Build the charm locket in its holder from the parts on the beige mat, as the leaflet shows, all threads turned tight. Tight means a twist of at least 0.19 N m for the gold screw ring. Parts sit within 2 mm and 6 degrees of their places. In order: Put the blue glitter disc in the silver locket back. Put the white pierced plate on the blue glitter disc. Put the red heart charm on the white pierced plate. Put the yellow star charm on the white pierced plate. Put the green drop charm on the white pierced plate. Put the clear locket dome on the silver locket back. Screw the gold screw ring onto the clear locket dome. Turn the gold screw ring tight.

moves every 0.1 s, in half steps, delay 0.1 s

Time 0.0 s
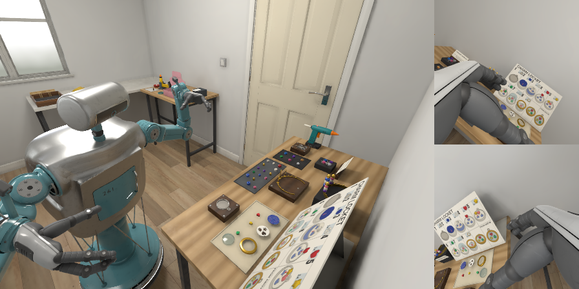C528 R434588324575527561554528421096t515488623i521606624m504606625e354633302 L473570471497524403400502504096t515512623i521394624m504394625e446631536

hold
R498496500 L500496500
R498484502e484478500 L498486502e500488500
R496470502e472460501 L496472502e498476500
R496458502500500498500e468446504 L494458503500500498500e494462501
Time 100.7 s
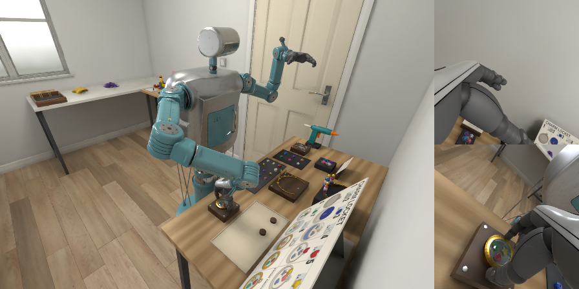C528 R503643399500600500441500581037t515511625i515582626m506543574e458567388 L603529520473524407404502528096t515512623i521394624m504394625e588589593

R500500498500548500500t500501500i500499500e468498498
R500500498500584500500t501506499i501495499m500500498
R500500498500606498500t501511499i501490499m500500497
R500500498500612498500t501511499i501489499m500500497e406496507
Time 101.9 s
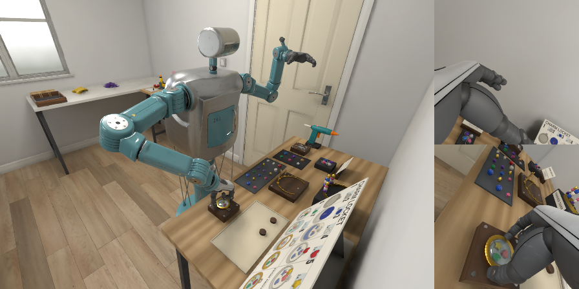C528 R503643399499600500592501538034t515513624i516580626m506544567e418564394 L603529520473524407404502528096t515512623i521394624m504394625e588589593

R498500502500564500500
R498500500500564500500
R500500500500562500500m500501499
R500500500500568500500
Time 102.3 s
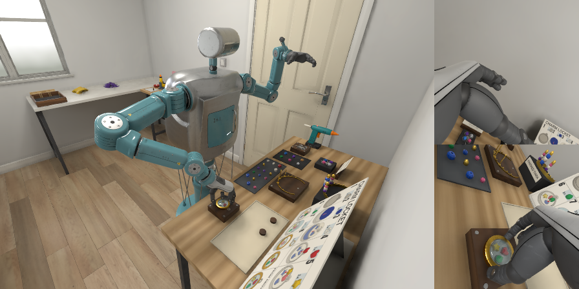C528 R503643399499600500600501495034t515513624i516580626m506544564e414564397 L603529520473524407404502528096t515512623i521394624m504394625e588589593

R500500500500578500500
R500500498500588498500
R500500498500598500500
R500500498500608500500e585532469
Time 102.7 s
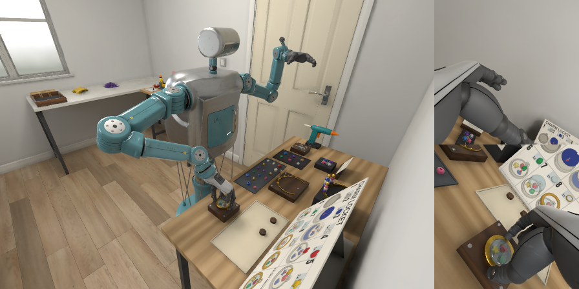C528 R503643399500600501583501445034t515513624i516580626m506545563e416567396 L603529520473524407404502528096t515512623i521394624m504394625e588589593

R500500500498612500500
R500500500498614502500
R500502500500614502500e613544486
R500500500500614502500
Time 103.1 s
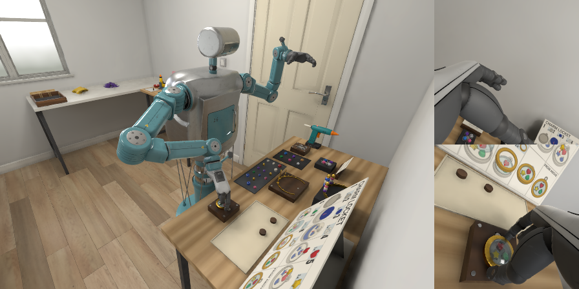C528 R503643399501600501521501402034t515513624i516580626m506545563e435575390 L603529520473524407404502528096t515512623i521394624m504394625e588589593

R500500500500612504500e593532501
R500500502500608504500e587502499
R500500502500582504500e564484496
R500500500500552502500e536484498
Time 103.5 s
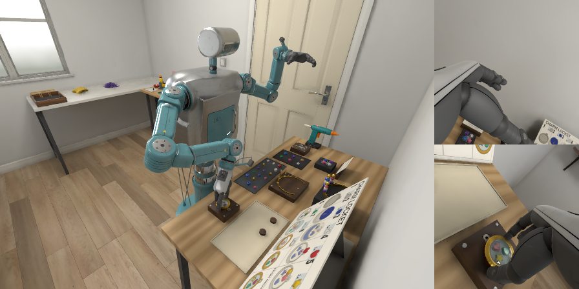C528 R503643399501600500445501416034t515513624i516580626m506545563e453580390 L603529520473524407404502528096t515512623i521394624m504394625e588588593

R500500500500524500500
R500500500500508500500
hold
hold
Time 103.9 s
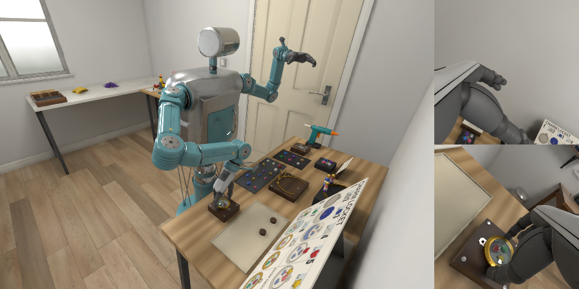C528 R503643399500600500427500432034t515513624i516580626m506545563e458578390 L603529520473524407404502528096t515512623i521394624m504394625e588588593

Rt501506500i500494500
Rt500499500i500499500e504490498
Ri500501500
Rt500499500i500502500
Rt500498500i500502500
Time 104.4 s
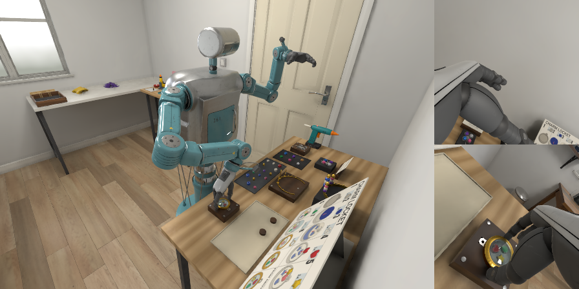C528 R503643399500600500427500432037t514511624i516581626m506545563e459577389 L603529520473524407404502528096t515512623i521394624m504394625e588589593

Rt500497500i500503500
Rt500497500i500503500
Rm500499504
R500496500500496500500t501499500m500500506
R500492500500486500500m500500506e500482496
R500490500500460500500m500500506e489474493
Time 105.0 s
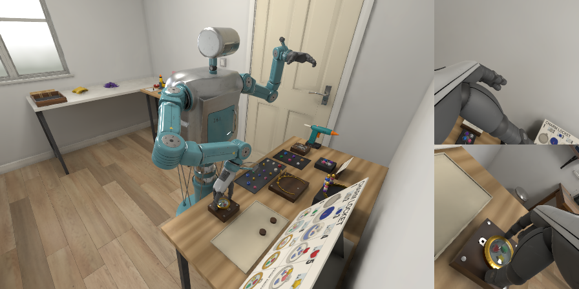C528 R503643399500600500427500431041t514508624i516585626m506544565e458577389 L603529520473524407404502528096t515512623i521394624m504394625e588589593

R500492498500422500500m500499505e465470492
R500494500500396500500e443468493
R500496500500388500500m500500502
R500500500500386500500
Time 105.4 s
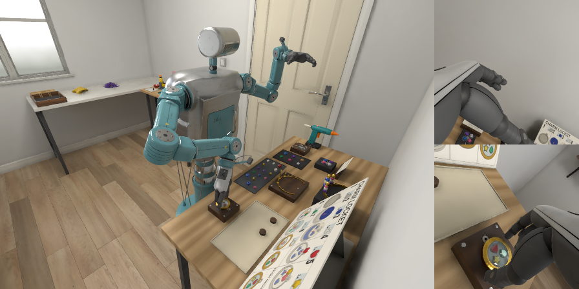C528 R503641399500600500459500409041t515508624i516585626m506543573e452571388 L603529520473524407404502528096t515512623i521394624m504394625e588589593

R500500500500386500500
R500500500500386500500m500500501
R500500500502384500500t500501500
R500500498502390500500
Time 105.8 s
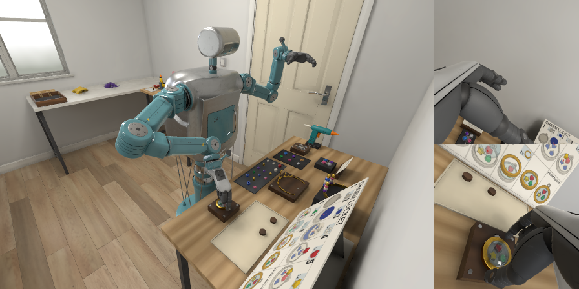C528 R503641399499600500538500407042t515508624i516585626m506544574e431566390 L603529520473524407404502528096t515512623i521394624m504394625e588589593

R500500498502404498500
R500500498502414498500
R500500498502424498500e481480508
R502498498500434498500
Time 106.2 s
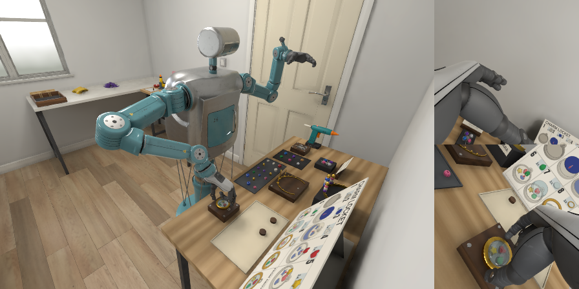C528 R503641399499600500593502464041t515508624i516585626m506543574e415562396 L603529520473524407404502528096t515512623i521394624m504394625e588589593

R502498498500440498500
R500500498500440500500e511494495
R500500498500438500500e515502492
R500500500500436500500e519514492
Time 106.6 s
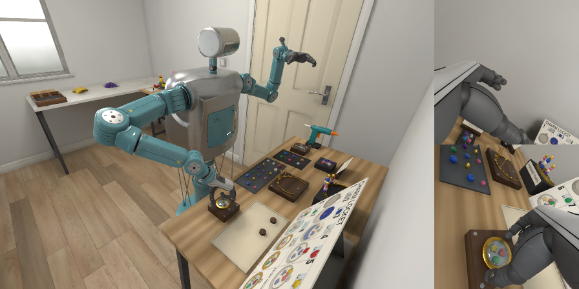C528 R503641399500600500600500508041t515508624i516585626m506543574e416559395 L603529520473524407404502528096t515512623i521394624m504394625e588588593

R502500502500436500500
R502500502500428500500e533524486
R500500502500410500500
R500500502502394500500
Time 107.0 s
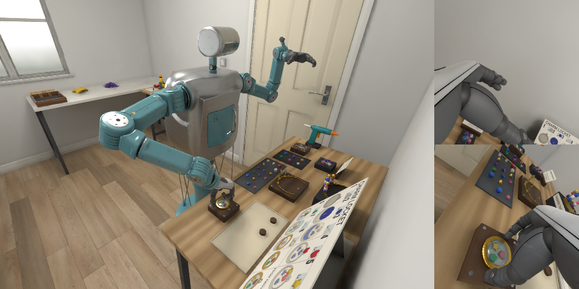C528 R503641399499600499585501553041t515508624i516585626m506543574e421562393 L603529520473524407404502528096t515512623i521394624m504394625e588589593

R502498502502386500500e593508472
R500500502500384500500
R500500500500384500500
R500502500500384500500e600502490
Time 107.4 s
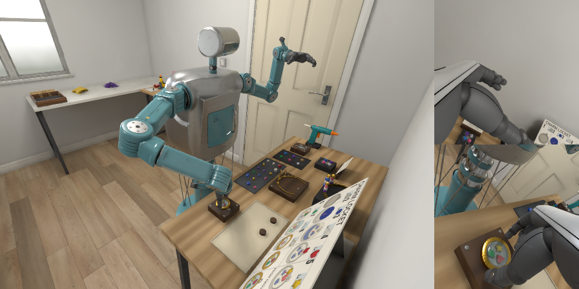C528 R503641399500600500523500597041t515508624i516585626m506543574e438565388 L603529520473524407404502528096t515512623i521394624m504394625e588588593

R500500500498384500500
R500502498498402500500
R500510498498444502500
R498514498
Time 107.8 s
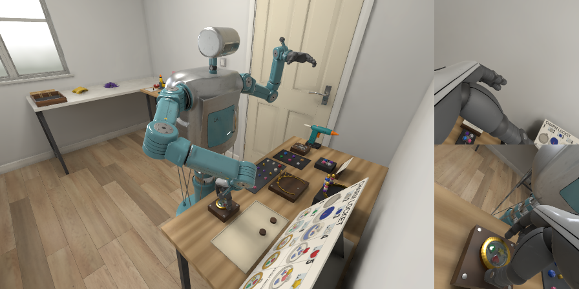C528 R503641400500600501448499585041t515508624i516585626m506543574e455566387 L603529520473524407404502528096t515512623i521394624m504394625e588589593

R498510500498498500500
hold
R500500500
hold
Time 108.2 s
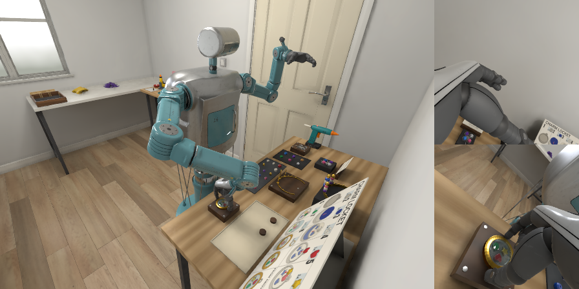C528 R503643399500600500441500581041t515508624i516585626m506543574e458567388 L603529520473524407404502528096t515512623i521394624m504394625e588589593

Rt500501500
Rt500504500i500497500
hold
Rt500504500
Rt500504500i500497500
R500500500498506500500t500499500i500496500
R500500500500516500500t499500500i500500499
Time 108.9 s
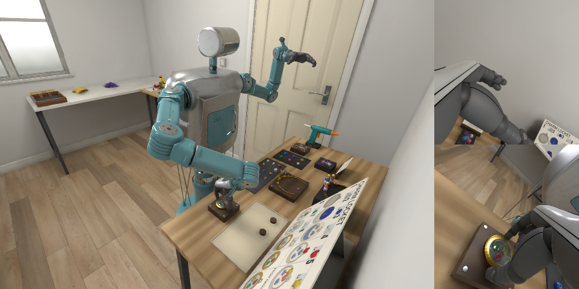C528 R503643399500600500441500581036t515512624i516582626m506543574e457567388 L603529520473524407404502528096t515512623i521394624m504394625e588589593

R500500500500548498500t500505500i500496500m500500499e469494498
R500500498500584498500t501511499i500492499m500500497
R500500498500606500500t501512499i500489499
R500500498500612500500t502511499m500500497
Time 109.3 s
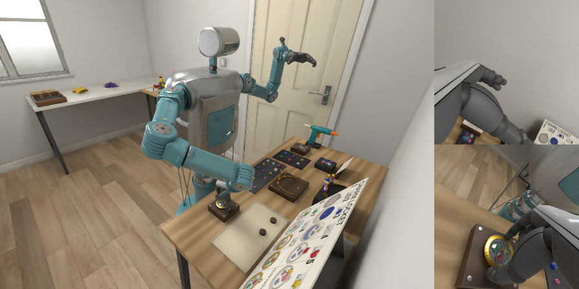C528 R503643399500600499471501596035t514513625i516581626m506544573e451566387 L603529520473524407404502528096t515512623i521394624m504394625e588589593

R500500500500612500500t502513499i501487499m500500497e407490511
R500500500500612498500m500500497
R500500498500610498500m500500497
R498500498500608498500
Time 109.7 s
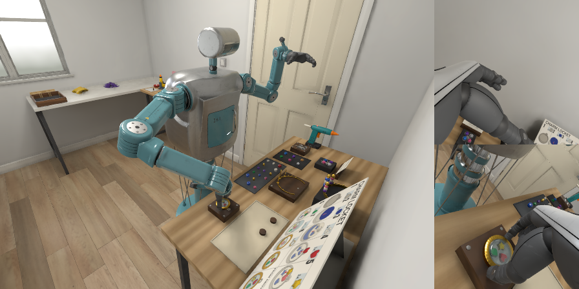C528 R503643399499600499548501588034t515513625i515580625m506544569e432565389 L603529520473524407404502528096t515512623i521394624m504394625e588589593

R498500500500596498500m500500497
R500500500500578498500
R500500500502566500500m500500497
R500500500502564500500
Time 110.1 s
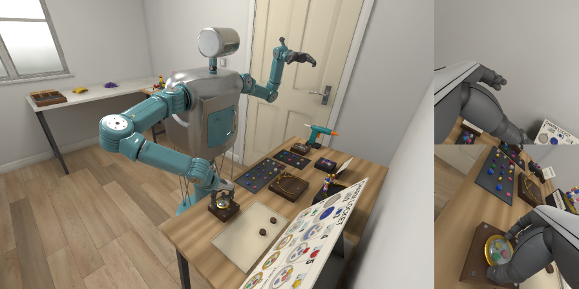C528 R503643399499600499592501538033t515514625i515581626m506544566e418564394 L603529520473524407404502528096t515512623i521394624m504394625e588589593

R500500500500564500500m500501498
R500500502500564500500
R500500500500566500500
R500502500500572498500
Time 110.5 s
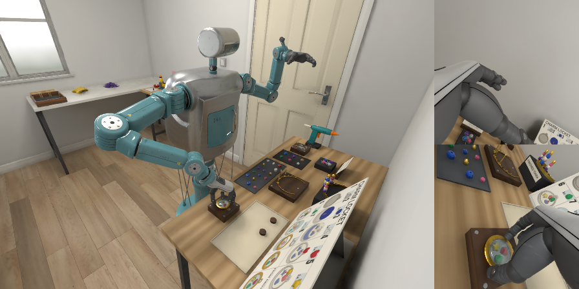C528 R503643399499600500600501495034t515514625i515581626m506544564e414564397 L603529520473524407404502528096t515512623i521394624m504394625e588589593

R500502500500580498500
R500500498500588498500e536516483
R502500498500600500500
R502500498498608500500
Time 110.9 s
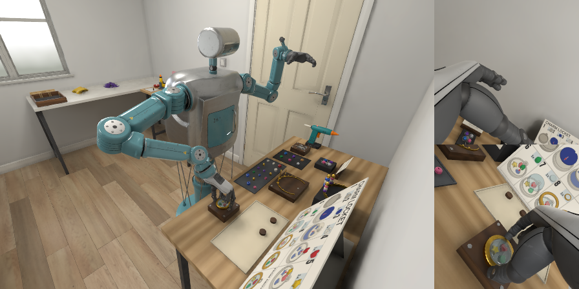C528 R503643399500600501582500443034t514514625i515581626m506545564e416567396 L603529520473524407404502528096t515512623i521394624m504394625e588588593

R500500498498612500500
R500500498498614500500e612544478
R500500500500614502500
R500500500500614502500
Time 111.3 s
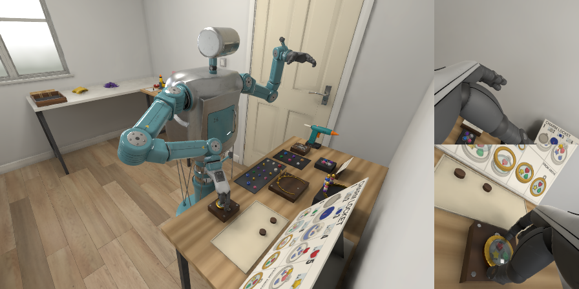C528 R503643399501600500519500402034t515513625i515580626m506545564e435575390 L603529520473524407404502528096t515512623i521394624m504394625e588588593

R500502500500614504500e595526500
R500502500500606504500e588492495
R500500500499580504500e564480494
R500500500498550502500
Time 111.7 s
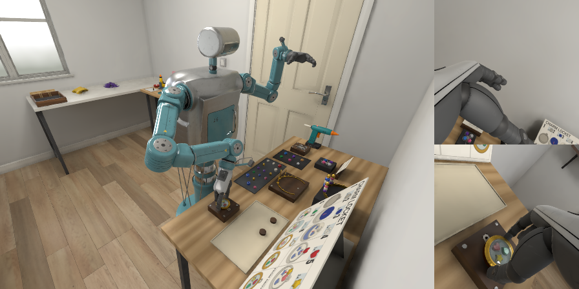C528 R503643399501600500444501417034t514513625i515580626m506545564e454580390 L603529520473524407404502528096t515512623i521394624m504394625e588589593

R500500500500524502500t503513498m500501499e516494500
hold
hold
Rt502512499i500489499
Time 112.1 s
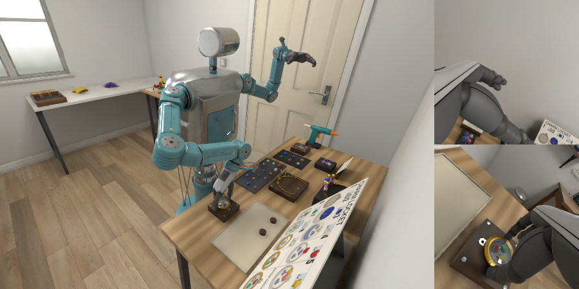C528 R503643399500600500427500432034t515513624i515580626m506545563e458578390 L603529520473524407404502528096t515512623i521394624m504394625e588588593

Rt501506500i500495500
Rt499500500i501500500e502490498
Rt500499500i501501500
Rt500498500i500502500
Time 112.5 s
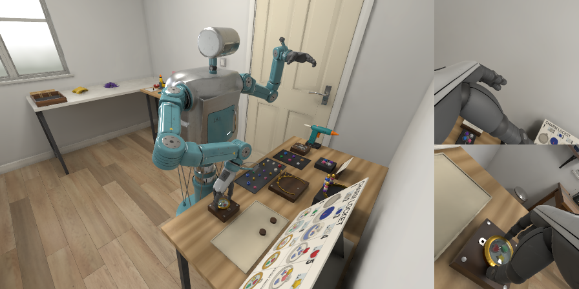C528 R503643399500600500427500432036t515513624i515581626m506546563e459577390 L603529520473524407404502528096t515512623i521394624m504394625e588589593

R500500500i500502500
Rt500497500i500503500
Rt500497500
Rm500499502
R500496500500494500500m500499505e500490498
R500492500500484500500m500500506e497482494
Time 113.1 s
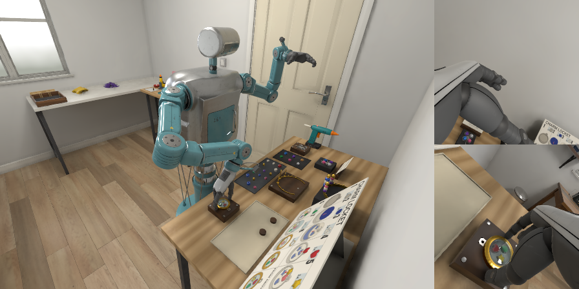C528 R503643399500600500427500432042t515508625i516585626m506545564e459577389 L603529520473524407404502528096t515512623i521394624m504394625e588589593

R500490500500456500500m500500506e483476492
R500492500502420500500m500500506e461470491
R500494500502396500500m500499505e441468493
R498498500500388500500
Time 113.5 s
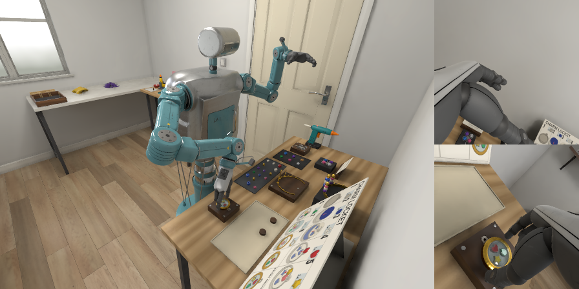C528 R503641399500600500460500408042t515508624i516585626m506544572e456572388 L603529520473524407404502528096t515512623i521394624m504394625e588588593

R500500500500388500500m500499502
R500500500500388500500
R500500500500386498500
R500500500502386498500
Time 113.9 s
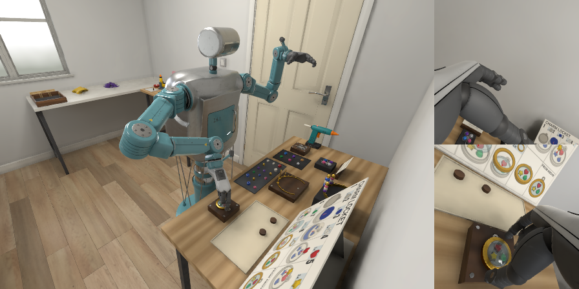C528 R503641399499600500538500407041t515508624i516585626m506543574e437567389 L603529520473524407404502528096t515512623i521394624m504394625e588589593

R500500498500392498500
R498500498500402500500
R500500498502412500500e460480519
R502498498502424498500
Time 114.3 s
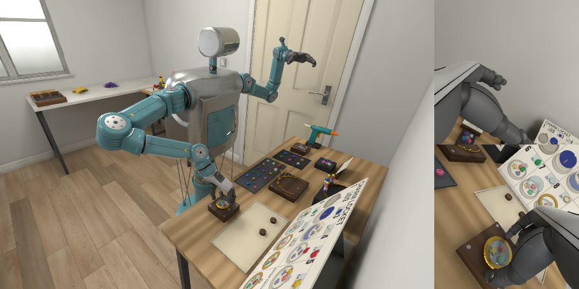C528 R503641399499600500591501458041t515508624i516585626m506543574e417563395 L603529520473524407404502528096t515512623i521394624m504394625e588589593

R502498498502436498500
R500500498500442500500
R502500498500442500500
R502500498500442500500e519496490
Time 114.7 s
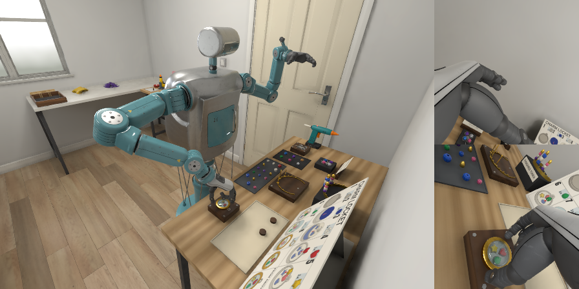C528 R503641399499600500600501502041t515508624i516585626m506543574e415560396 L603529520473524407404502528096t515512623i521394624m504394625e588589593

R500500500500440500500e517512492
R500500502500440500500
R500500502500430500500
R500500502500414498500
